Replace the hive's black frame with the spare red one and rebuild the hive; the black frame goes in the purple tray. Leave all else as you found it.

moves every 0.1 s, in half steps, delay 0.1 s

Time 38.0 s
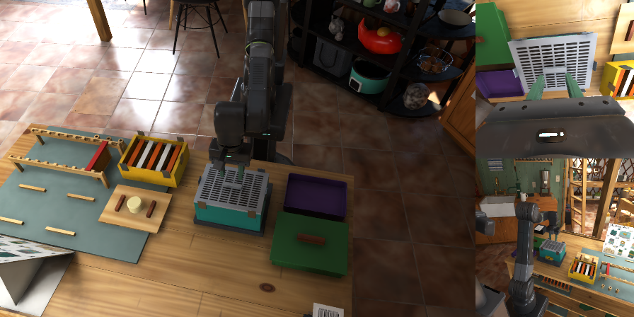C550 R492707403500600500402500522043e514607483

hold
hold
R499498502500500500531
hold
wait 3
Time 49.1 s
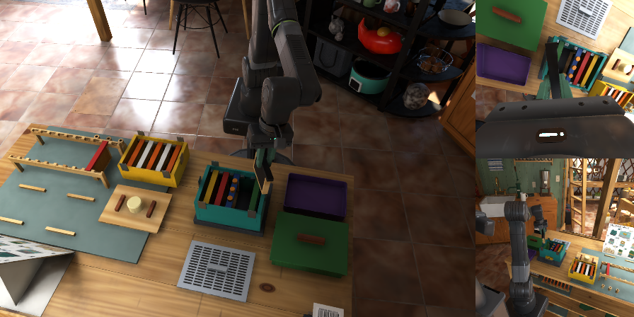C550 R518693403486598486405483476017e525602498

R563508509492468512500
R560510510493468510500
R560512510493468510500
R560516510492466512500
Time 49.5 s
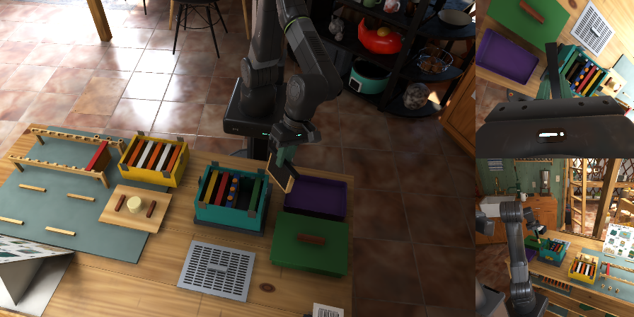C550 R532695404482595476416473454017e528602501

R560520510492466512500
R556524508493468510500
R555528507493468510500
R552534508492466512500
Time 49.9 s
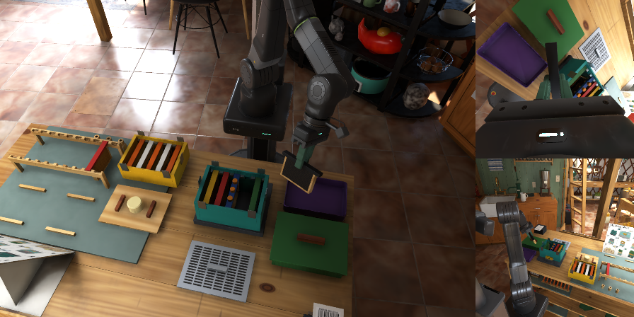C550 R545701406481592466433462436017e532602502

R548540506492466512500
R542544505493468510500
R536550504493468510500
R526554502492466512500
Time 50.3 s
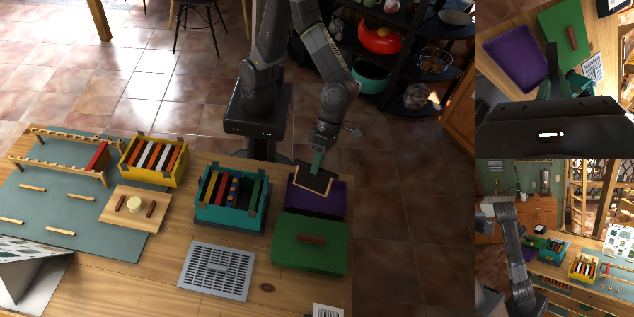C550 R556710407483588456455453424017e538604499

R518556500492466512500
R511556501493472510500
R504552502495480506500
R499536502496488503500
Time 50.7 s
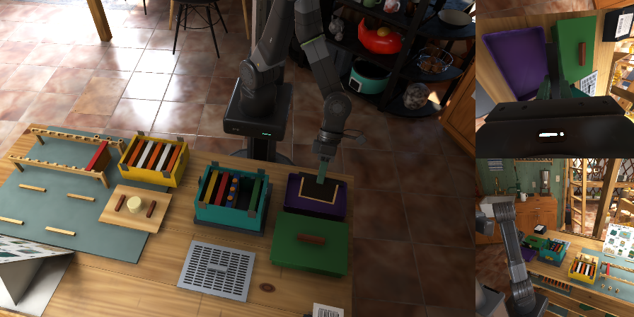C550 R560724407487584447479446419017e542607492

R499520502500494500500
hold
hold
hold
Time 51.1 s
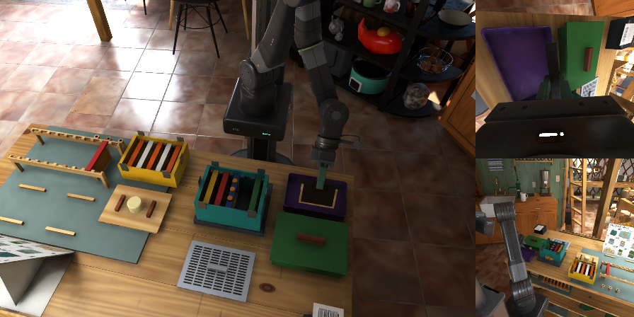C550 R560727407488584447481446418017e542608490

hold
R497500501
hold
R497498501
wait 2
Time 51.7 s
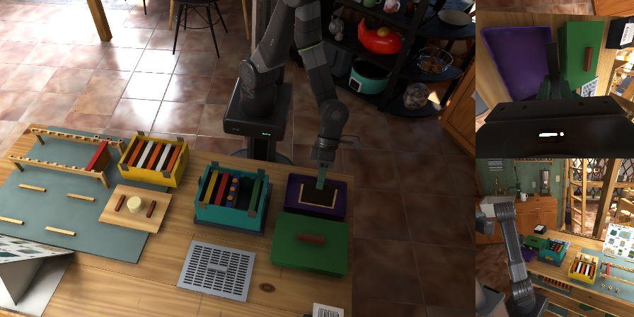C550 R560727406488584447481446418017e542608490

R496520503
R496542503
R497546501
R499538502
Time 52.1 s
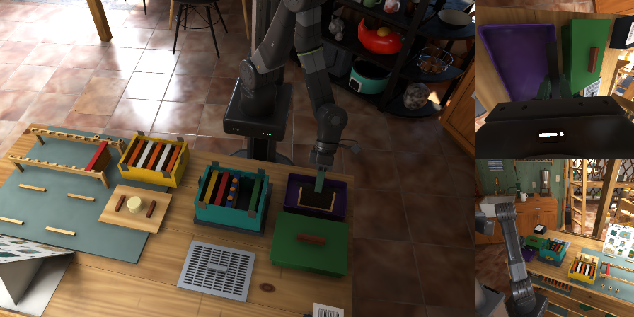C550 R559734406488584447481446418017e544611484

R498528504
R498518504
R499508502
R499502502
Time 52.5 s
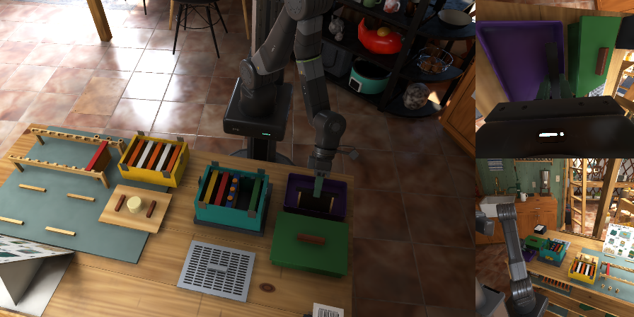C550 R560739407488584447481445418017e545613481

hold
hold
R499498502500500500500
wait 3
R497500501500500500527
hold
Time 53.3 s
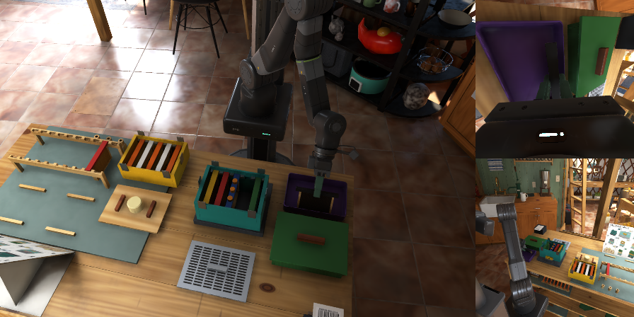C550 R560739407488584447481445418017e545613481

hold
hold
R499498502
hold
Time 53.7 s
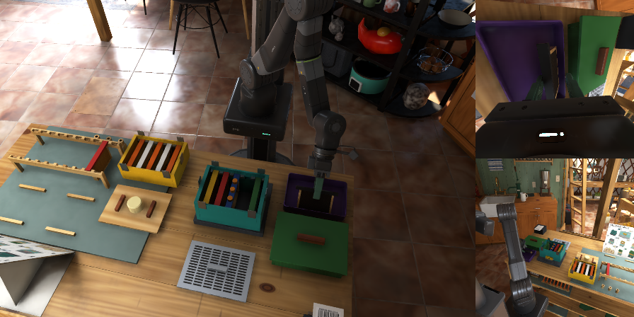C550 R559739407487584447481445418044e545613481

R501502503
R501514507
R500526513
R500532513
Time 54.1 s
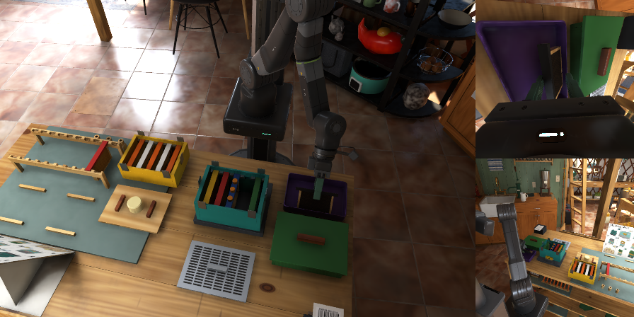C550 R560743408487584447481445418044e546614479

R501532512
R500526509
R500518509
R500510513
